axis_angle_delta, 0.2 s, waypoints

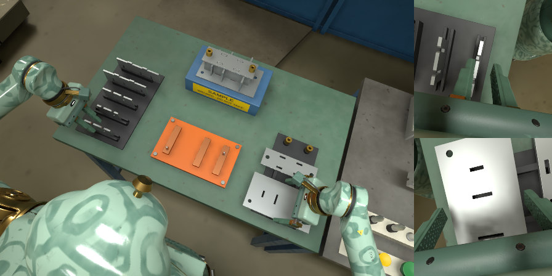R 407 -292 52, 0 41 -91, 100 0 0, 110. L 390 299 90, 0 -41 -91, -100 0 0, 24. Base. Camera 176 -101 859, 37 10 -92, 38 -92 5

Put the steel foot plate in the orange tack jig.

right position: -0.1 0.0 0.0; rotation: 0.12 -0.99 0.00 1.7
left position: 0.0 0.0 0.0
base: 0.0 0.0 0.0
